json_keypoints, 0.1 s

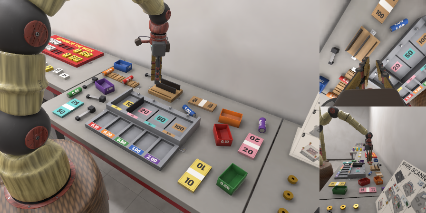R 562 278 103, -1 0 -100, -40 -92 0, 21. Base. Camera 92 -507 630, 43 68 -60, 86 -51 4
{"arm": {"points": [563.2, 278.2, 222.8, 570.4, 296.9, 102.7, 553.9, 259.3, 102.9]}, "base": [0.0, 0.0, 0.000]}

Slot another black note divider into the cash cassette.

{"arm": {"points": [621.2, 300.6, 220.5, 637.0, 314.4, 100.5, 606.4, 287.2, 100.4]}, "base": [0.1, 0.1, 0.000]}
